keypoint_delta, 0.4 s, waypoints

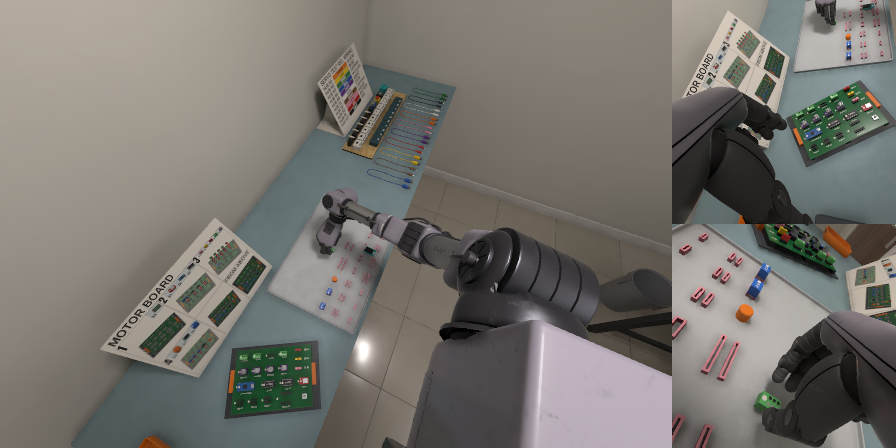R -16 892 407, 0 100 0, -57 0 -82, 25, tips 15 27 124, 22 67 125, 5 66 125, -11 40 66, -27 37 60. L -290 567 -236, 18 97 -17, 14 -20 -97, 96, tips 15 12 123, 26 -105 124, 5 -106 125, -16 -106 122, -40 -102 103. Base. Head -64 60. Camera 936, 0 87 50, 100 0 0

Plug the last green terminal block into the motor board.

R500518500497500496503500504t500500500i500499500m500500500r500500500l500500500 L499500500t500500500 B500500500 E502500
